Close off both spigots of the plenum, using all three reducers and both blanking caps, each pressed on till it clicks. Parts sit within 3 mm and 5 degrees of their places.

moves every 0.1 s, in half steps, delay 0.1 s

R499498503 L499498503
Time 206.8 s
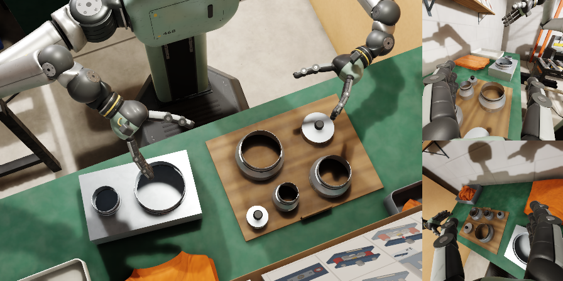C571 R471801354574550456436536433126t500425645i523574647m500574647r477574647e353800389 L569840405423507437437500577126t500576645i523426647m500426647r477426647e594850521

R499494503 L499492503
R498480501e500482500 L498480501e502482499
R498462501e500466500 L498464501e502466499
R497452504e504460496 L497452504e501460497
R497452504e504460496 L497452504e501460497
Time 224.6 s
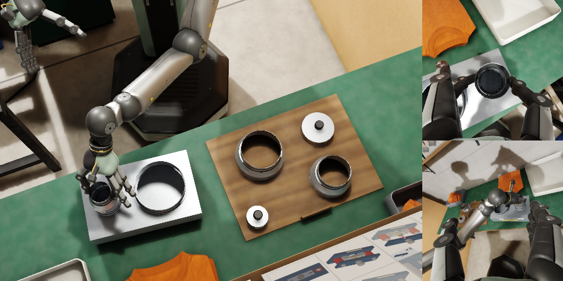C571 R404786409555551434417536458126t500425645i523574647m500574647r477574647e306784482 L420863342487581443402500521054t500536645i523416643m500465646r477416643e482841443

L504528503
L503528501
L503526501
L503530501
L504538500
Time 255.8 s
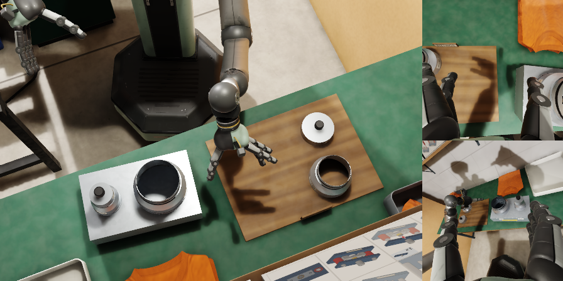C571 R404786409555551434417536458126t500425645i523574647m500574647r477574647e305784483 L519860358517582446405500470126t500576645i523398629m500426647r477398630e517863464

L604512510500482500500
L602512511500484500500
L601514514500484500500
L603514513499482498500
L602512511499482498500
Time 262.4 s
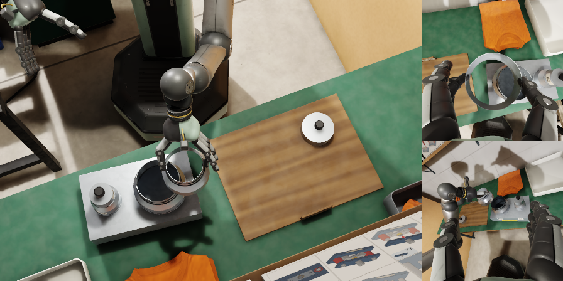C571 R404786409555551434417536458126t500425645i523574647m500574647r477574647e305784483 L474836354504581441400501494090t500557645i523422645m500449647r477422645e497851448

L416496493501514502500
L440514497501510502500
L464530500498508501500
L487530502
L499518503
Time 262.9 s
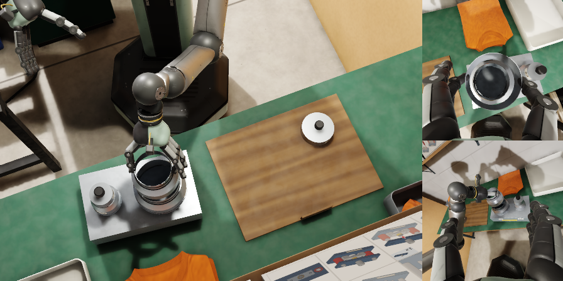C571 R404786409555551434417536458126t500425645i523574647m500574647r477574647e306784482 L459841352499581441400501503090t500557645i523422645m500449647r477422645e494850448

L504508503
hold
hold
hold
hold
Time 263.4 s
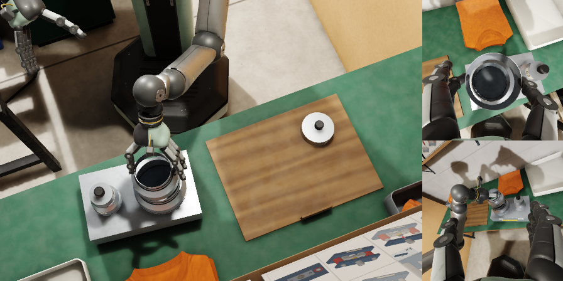C571 R404786409555551434417536458126t500425645i523574647m500574647r477574647e306784482 L459842352498580441400501503090t500557645i523422645m500449647r477422645e494851448

hold
hold
L504498503
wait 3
L506506504498500501500
L507518505496500502500
L507524505
L504524503
L501526502
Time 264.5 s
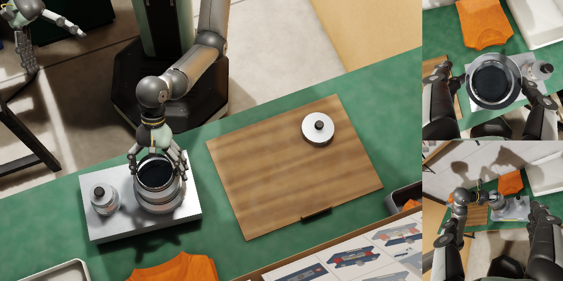C571 R404786409555551434417536458126t500425645i523574647m500574647r477574647e306784482 L460847352498580439400500503090t500557645i523422645m500449647r477422645e497854451

L501526502
L504526503
L504526503
L502528504
L503528501
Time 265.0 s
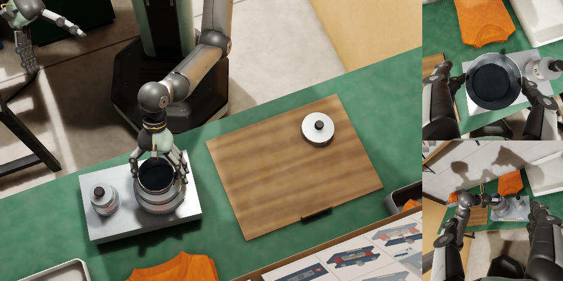C571 R404786409555551434417536458126t500425645i523574647m500574647r477574647e306784482 L459854352498579439400500503090t500557645i523422645m500449647r477422645e500856453

L504530503
L504538503
L504536500
L505536502
hold
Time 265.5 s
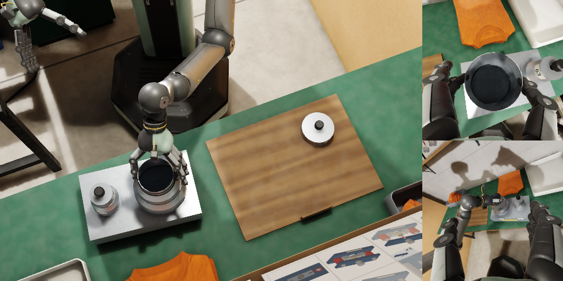C571 R404786410555550434417536458126t500425645i523574647m500574647r477574647e306785482 L459855352497578437400499504090t500557645i523422645m500449646r477422645e501856453

hold
L504526503t500479500m500531497
L504518503t500499500m500500501
L504512503t500501500
L504502504m500500501
L504490504t500500501m500501500
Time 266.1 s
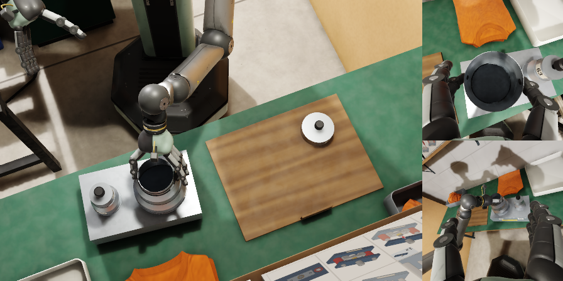C571 R404786409555551434417537458126t500425645i523574647m500574647r477574647e306785482 L459856352498579439400500504095t500559645i523422645m500447646r477422645e500856453

L504486504t500500501m500499500
L502478504t500504501i500498499m500496500r500498499
L502470504t500509500i500487493m500488500r500487493
L504464503t500510500i500482489m500490500r500486492
L501464502t500505500i500481488r500486492
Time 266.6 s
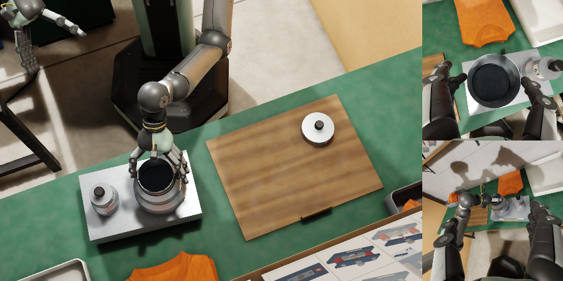C571 R404786409555550434417536458126t500425645i523574647m500574647r477574647e306784482 L460851352498580439400500503108t500566645i523416642m500440647r477416642e498855452

L501478502t500500499i500487491r500487491
L504492503t500497500i500492493r500489492
Lt500497500i500496496r500492494
hold
L501498502t500501500m500502500r500498498
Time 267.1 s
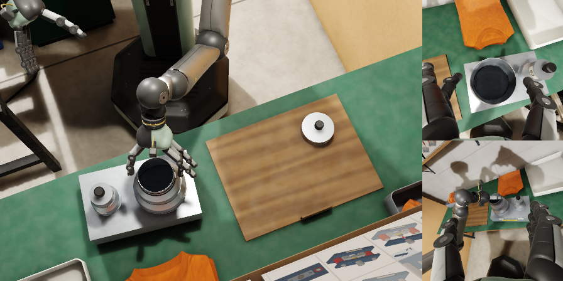C571 R404786409555551434417536458126t500425645i523574647m500574647r477574647e306784482 L460847352498580440400500503113t500567645i523399630m500436647r477399630e497854451

L501488502t500498500i500499499m500505500
L505476502t500494500m500508500
L518464504500498500500t500490500m500510500
L535462507500494500500t500489500m500511500
L560472512500490500500m500512500e504500500
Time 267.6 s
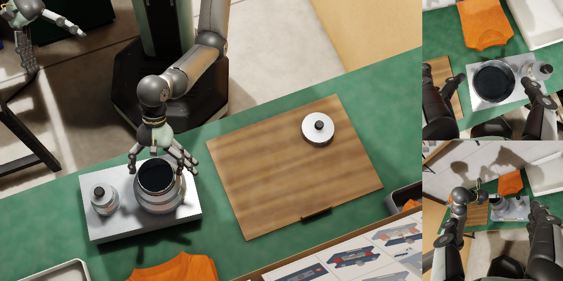C571 R404786409555551434417536458126t500425645i523574647m500574647r477574647e306784482 L462842353499580439400500502097t500560645i523398629m500445647r477399631e496852449

L583488514498488501500t500493500m500512500
L598502517498486501500t500494499m500512500
L605514521500484500500t500493499m500512500
L607522524499484498500t500492500m500511500
L605528525499484498500t500491500m500505500
